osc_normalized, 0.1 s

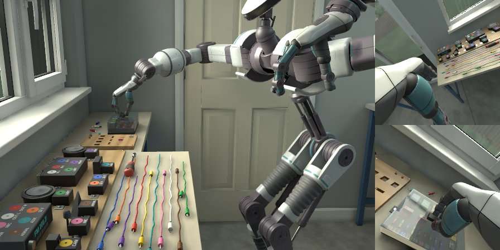R 654 -515 88, 1 1 -100, 97 -26 0, 9, tips 22 42 153, 30 71 154, 6 72 154. L 362 582 369, 0 0 -100, -100 0 0, 119, tips 22 14 152, 30 -130 154, 6 -130 154. Base. Camera 872 1303 487, -29 -93 -25, -96 30 0

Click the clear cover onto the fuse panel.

[-0.001, 0.000, -0.022, 0.000, 0.000, 0.000, 1.00, 0.000, 0.006, -0.003, 0.000, 0.000, 0.000, 0.000, 0.000, 0.000, 0.000, 0.000, 0.000, 0.000, 0.000, 0.000, -1.00, 0.000, 0.000, 0.000, 0.000, 0.000, 0.000, 0.000, 0.000, 0.000, 0.000, 0.000, 0.000]
